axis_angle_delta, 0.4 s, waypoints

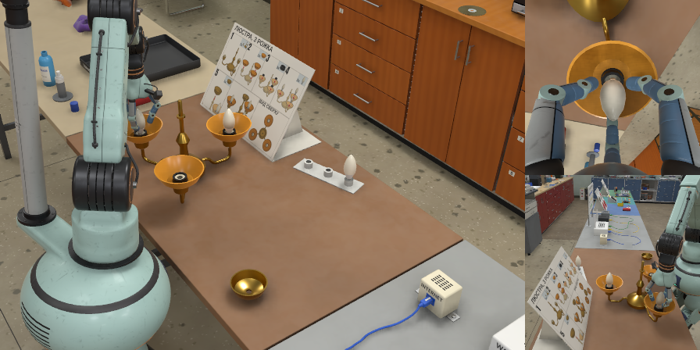R 337 366 140, -1 0 -100, -92 40 1, 44, tips 0 -30 147, 26 15 146, -26 15 147. Base. Camera -629 -1047 1150, 59 56 -58, 69 -72 0

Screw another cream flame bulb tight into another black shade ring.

position: 0.0 0.0 0.0; rotation: 0.00 0.00 -1.00 4.0; gripper: 1.6; thumb: 0.0 1.5 0.0; index: -1.3 -0.7 0.0; middle: 1.3 -0.7 0.0
